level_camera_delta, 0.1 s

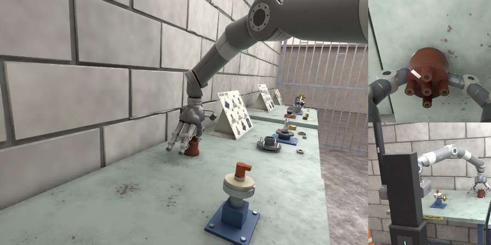R 49 303 888, 0 100 0, -56 0 -83, 51, tips 0 -41 168, 30 117 163, 0 33 164, -30 118 163. Base. Camera 345, 1 23 97, 100 -6 0

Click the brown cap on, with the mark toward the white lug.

R500500499500500500485t500518491i500492506m500479489r500492506 B500500500
